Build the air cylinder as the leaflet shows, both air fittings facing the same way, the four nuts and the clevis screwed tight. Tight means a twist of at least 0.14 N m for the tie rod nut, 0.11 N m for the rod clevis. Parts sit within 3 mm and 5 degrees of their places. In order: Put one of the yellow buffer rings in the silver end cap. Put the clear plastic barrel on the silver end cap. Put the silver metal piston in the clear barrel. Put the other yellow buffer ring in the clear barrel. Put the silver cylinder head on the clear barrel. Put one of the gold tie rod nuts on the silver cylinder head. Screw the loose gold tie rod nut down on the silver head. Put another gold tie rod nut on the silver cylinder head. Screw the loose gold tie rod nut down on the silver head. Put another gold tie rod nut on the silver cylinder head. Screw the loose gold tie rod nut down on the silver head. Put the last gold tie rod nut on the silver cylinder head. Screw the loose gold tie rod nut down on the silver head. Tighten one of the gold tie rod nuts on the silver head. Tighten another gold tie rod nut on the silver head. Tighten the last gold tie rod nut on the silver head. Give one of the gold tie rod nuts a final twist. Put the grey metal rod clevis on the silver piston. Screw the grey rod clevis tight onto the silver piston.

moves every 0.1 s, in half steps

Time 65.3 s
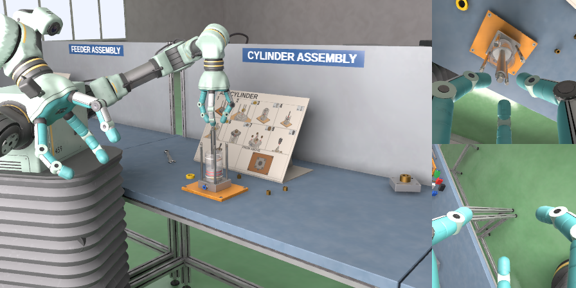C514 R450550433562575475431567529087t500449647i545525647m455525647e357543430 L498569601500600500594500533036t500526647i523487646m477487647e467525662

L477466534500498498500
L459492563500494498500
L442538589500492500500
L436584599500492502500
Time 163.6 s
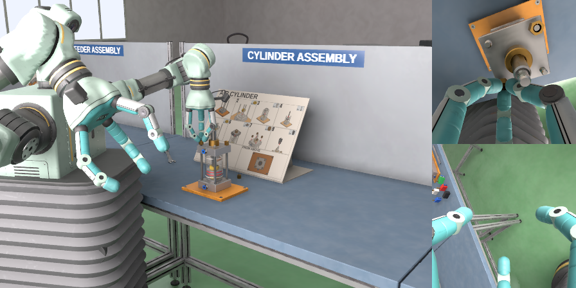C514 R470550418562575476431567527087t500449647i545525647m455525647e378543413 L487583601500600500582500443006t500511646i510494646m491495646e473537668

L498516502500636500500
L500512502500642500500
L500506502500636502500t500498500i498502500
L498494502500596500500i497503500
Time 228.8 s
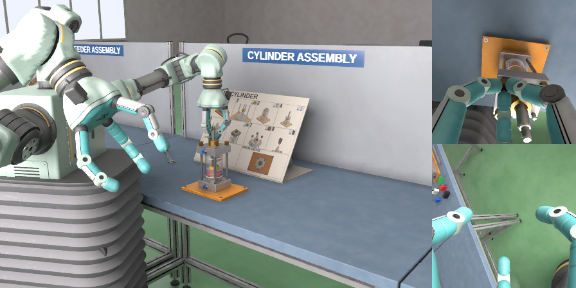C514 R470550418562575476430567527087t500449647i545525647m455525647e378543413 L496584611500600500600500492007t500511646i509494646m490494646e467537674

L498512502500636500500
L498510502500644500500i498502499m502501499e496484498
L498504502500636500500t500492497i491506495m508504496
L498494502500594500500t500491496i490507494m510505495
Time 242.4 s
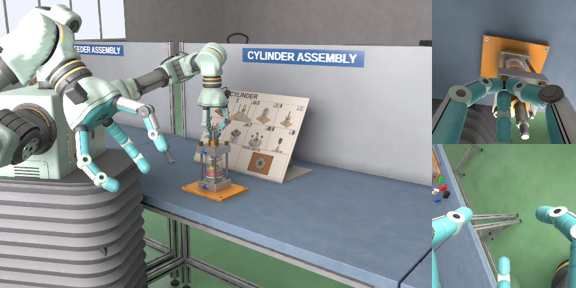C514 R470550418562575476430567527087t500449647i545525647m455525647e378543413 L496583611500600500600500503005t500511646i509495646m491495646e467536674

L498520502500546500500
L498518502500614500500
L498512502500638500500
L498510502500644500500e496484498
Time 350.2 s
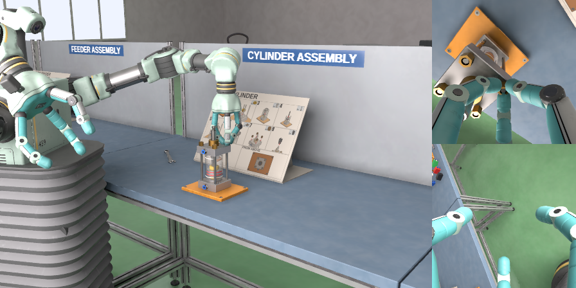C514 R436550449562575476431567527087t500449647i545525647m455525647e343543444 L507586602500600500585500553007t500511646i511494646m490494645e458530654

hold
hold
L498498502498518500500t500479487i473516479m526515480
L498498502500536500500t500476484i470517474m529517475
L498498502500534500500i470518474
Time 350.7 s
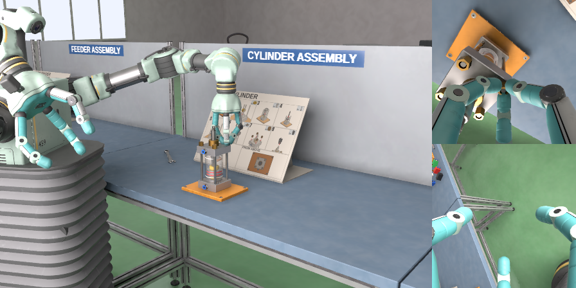C514 R436550449562575476431567527087t500449647i545525647m455525647e343543444 L507586602500600500591500542006t500510645i510494645m490494645e458529654

L498498502
Lt500476484m529516475
hold
Lt500475483i469518473m530517474
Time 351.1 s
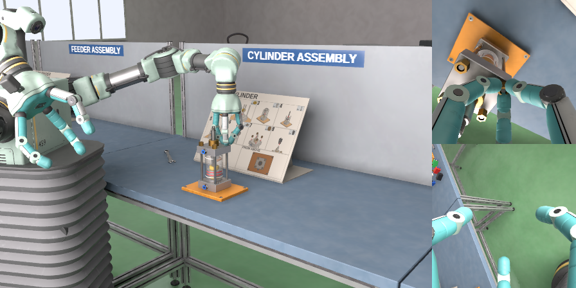C514 R436550449562575476431567528087t500449647i545525647m455525647e343543444 L507586602500600500593500538006t500510645i510494645m490494645e458529654

L498498504500504500500
L498498504500530500500
L498498502500556500500
L498498502500552500500
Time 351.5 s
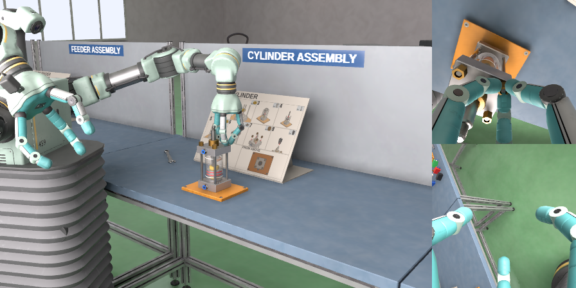C514 R436550449562575476431567528087t500449647i545525647m455525647e343543444 L507586602500600500598500518006t500510645i510494645m490495645e458529654

hold
hold
Lt500473481i468520470m533517471
Lt500470478i465522465m536519466
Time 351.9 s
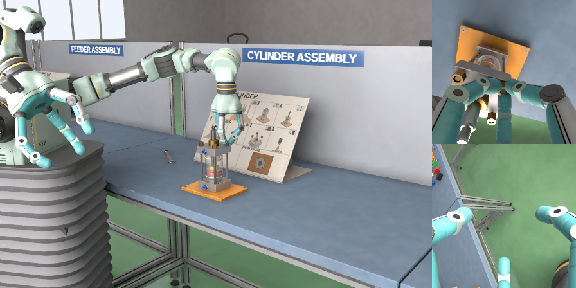C514 R436550449562575476431567528087t500449647i545525647m455525647e343543444 L507586602500600500599500511006t500510645i510494645m490495645e458529654

L498498502498506500500t500466473i461524456m540521457
L498498502498532500500
L496498504500556500500
L496496502500550500500
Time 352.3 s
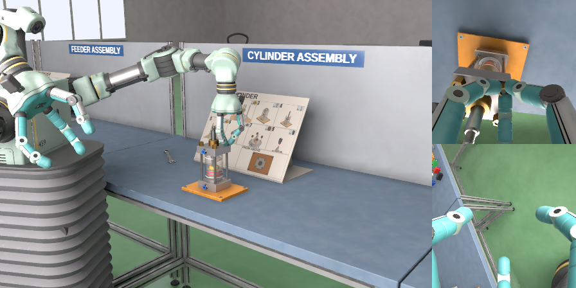C514 R436550449562575476431567527087t500449647i545525647m455525647e343543444 L507586602500600500600500490006t500510645i508492645m488496645e458529654

L496496502500528500500
Li464527458m542518457
hold
hold
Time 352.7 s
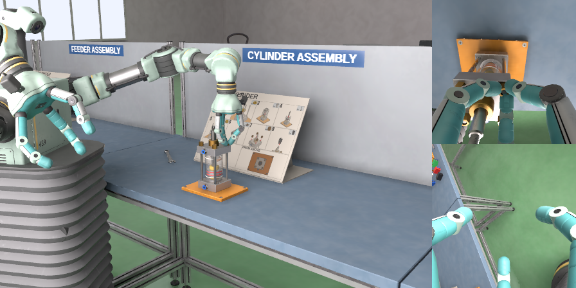C514 R436550449562575476431567527087t500449647i545525647m455525647e343543444 L507586602500600500599500483006t500510645i507492645m488497645e458528654

L496496502500526500500t500467474i466528459m543517458
L496496502500550500500
L496496500500546500500
L496496500500526500500t499467474i467529459m543515458
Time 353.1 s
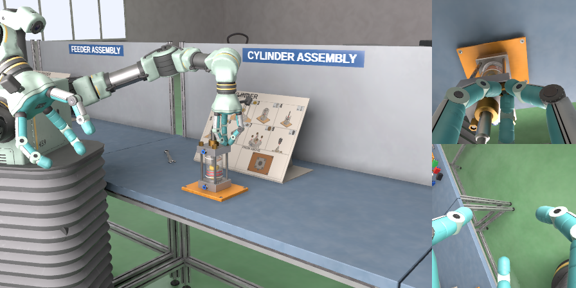C514 R436550449562575476431567528087t500449647i545525647m455525647e343543444 L507586602500600500593500463006t500510645i507492644m488498645e458528654

hold
hold
hold
L496496500500512500500t499467474i468530459m544514457
L496496502500522500500
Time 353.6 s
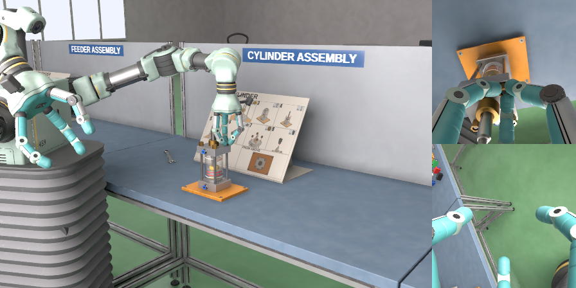C514 R436550449562575476431567527087t500449647i545525647m455525647e343543444 L507586602500600500591500459006t500510645i507492644m488498645e458528654

L496496502500520500500
Lt499467474i468531459m544514457
Lt499467474
Lt499467473i468531458
Lt498467473m545513456
Lt499474481i470526467m539513466
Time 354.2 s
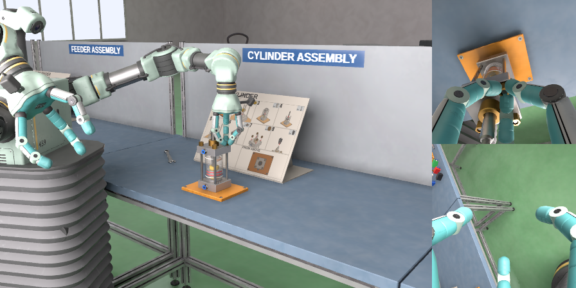C514 R436550449562575476431567528087t500449647i545525647m455525647e343543444 L507586602500600500587500451006t500510645i507492645m488497645e458528654

L496496502t500490495i489510493m515505493
L496494502t500501500i501500500m499500500
Lt500502500i502499500m499499500
L496496500500502500500t500502499i503499499m498498499
Lt500501499
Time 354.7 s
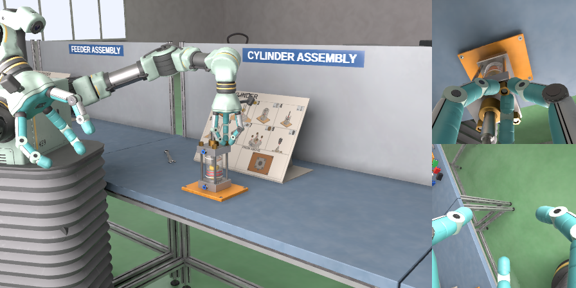C514 R436550449562575476431567527087t500449647i545525647m455525647e343543444 L507586602500600500587500451012t500514646i510491645m485496646e458527653

L498496502
Lm500500501
L498492504m501500500
L498466504m501500500
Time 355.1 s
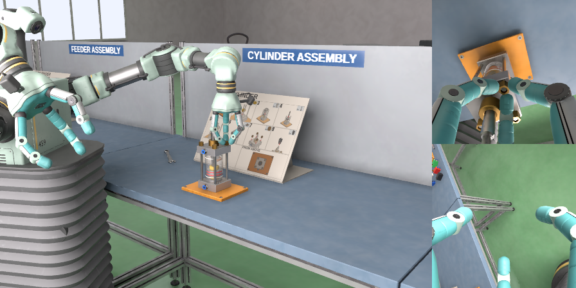C514 R436550449562575476431567528087t500449647i545525647m455525647e343543444 L507585602500600500587500450014t500514645i511491645m485495645e458527653

L498436502
L494412502t500501500i501500500m500499500
L484410502500504500500t500502501i502500501m499498501
L456434501500516500500t500503501i503500502m499497501
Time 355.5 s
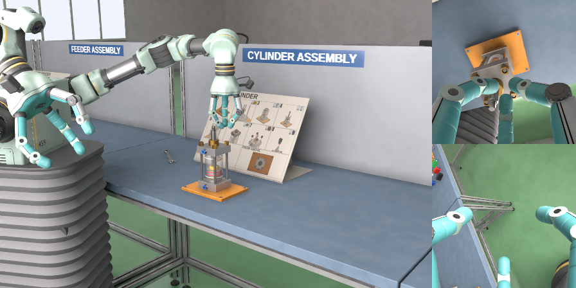C514 R436550449562575476431567528087t500449647i545525647m455525647e343543444 L506571602500600500586500449015t500516646i512491645m485494646e455520651

L424464500500530500500i503500502m499497501
L402492500500538500500
L402508500500536500500
L428530498498526500500i501500500
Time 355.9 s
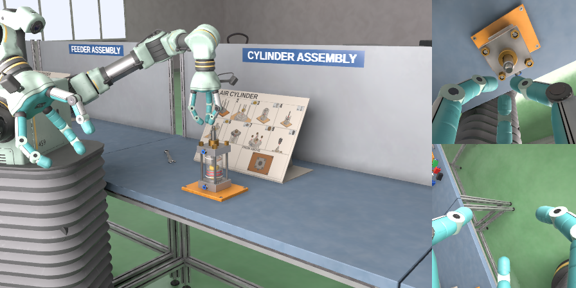C514 R436550449562575476431567527087t500449647i545525647m455525647e343543444 L492569602501600500575500434018t500517646i514491647m485492646e451516660

L462554499
L488570502500504502500
L498570502
L498548504
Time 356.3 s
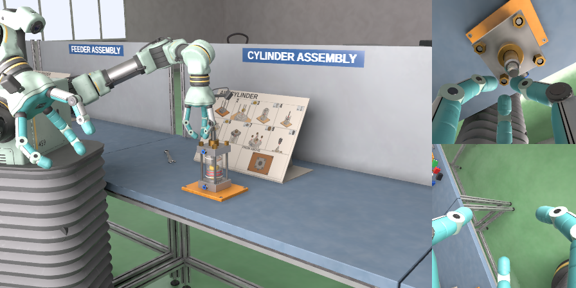C514 R436550449562575476431566528087t500449647i545525647m455525647e343543444 L487582601500600500571500430019t500517646i515491647m485492646e453522663

hold
L496504504
hold
hold
L500498502
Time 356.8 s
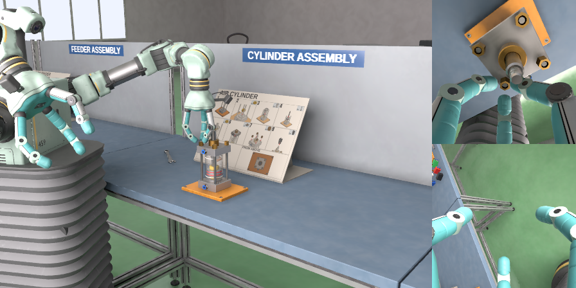C514 R436550449562575476431567527087t500449647i545525647m455525647e343543444 L487583601500600500571500430019t500517646i515491647m485492646e454523664

hold
L498500502500488500500
L498502500498468500500
L498508500498456500500
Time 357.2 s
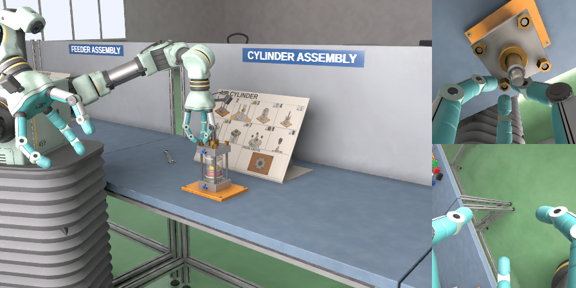C514 R436550449562575476431567528087t500449647i545525647m455525647e343543444 L487584601500600500576500435019t500517646i515491647m485492646e454524664

L500512500500456500500
L500510502500468500500
hold
L498500502
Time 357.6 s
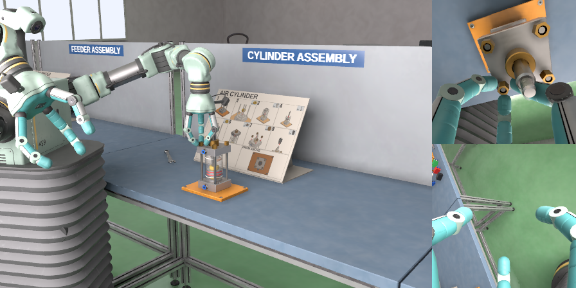C514 R436550449562575476431567528087t500449647i545525647m455525647e343543444 L487586601500600500588500453019t500517646i515491647m485492646e455526664

L498500504500498500500t500501501
hold
hold
Lt500495500i496503500m504502500
hold
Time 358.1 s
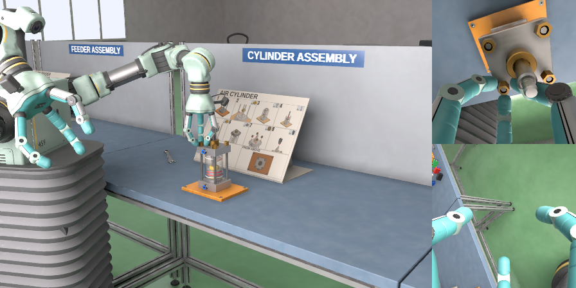C514 R436550449562575476431567528087t500449647i545525647m455525647e343543444 L487586601500600500588500453018t500517647i515491647m485492646e455526664

L500498502t500495500i496503500
Lt500496500i496503500m504502500
Lt500493496i490506494m510505494
Lt500485491i481511487m520511487
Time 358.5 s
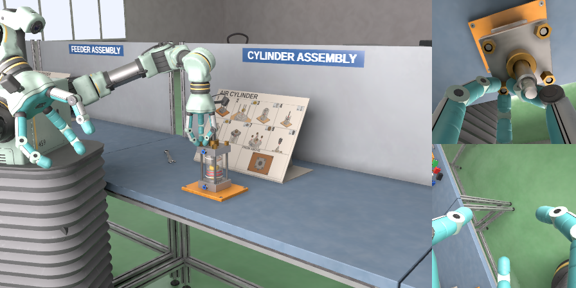C514 R436550449562575476431567527087t500449647i545525647m455525647e343543444 L487586601500600500589500454009t500512646i511493647m488494646e455526664

Lt500484490i479512484m521512485
Lt500486492i482511487m519510487
hold
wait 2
L498498502500506500500t500484490i479513484m522512484
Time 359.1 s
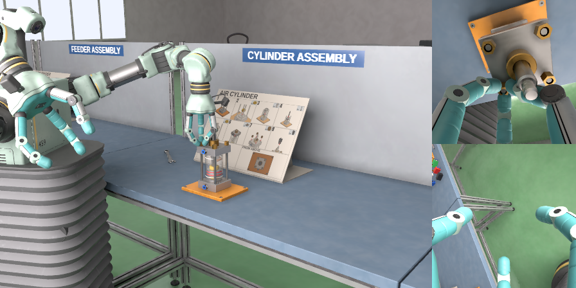C514 R436550449562575476431567527087t500449647i545525647m455525647e343543444 L487586601500600500588500453007t500511645i510493646m489494646e455526664

L498498502500512500500t500478485i472517476m529516476
Lt500477485i471518475m530516475
L498498502t500476484i470519474m531517474
Lt500473480i467521467m535519467
Lt500470476i464523461m538520461
Lt500467473i461524456m541521456
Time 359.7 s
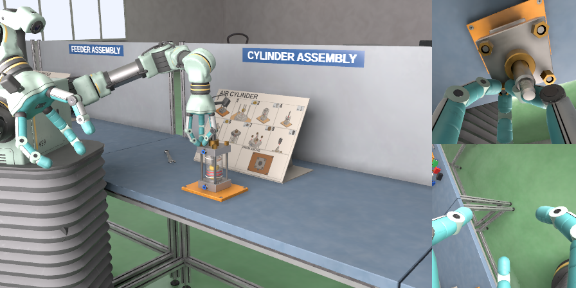C514 R436550449562575476431567527087t500449647i545525647m455525647e343543444 L487586601500600500586500449006t500510645i509493645m489495645e455526664

L498498502500506498500
L496496502500532498500i462525456
L496496502500556500500t500468474
L496496502500550500500
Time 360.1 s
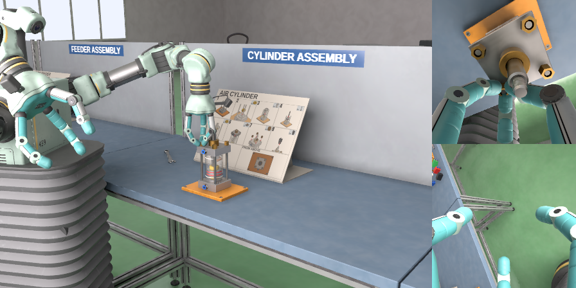C514 R436550449562575476431567528087t500449647i545525647m455525647e343543444 L487586601500600500574500432006t500510644i508492645m488496645e455525664

L496496502500528500500
hold
Li464527457m543519456
hold
L496496502500504500500
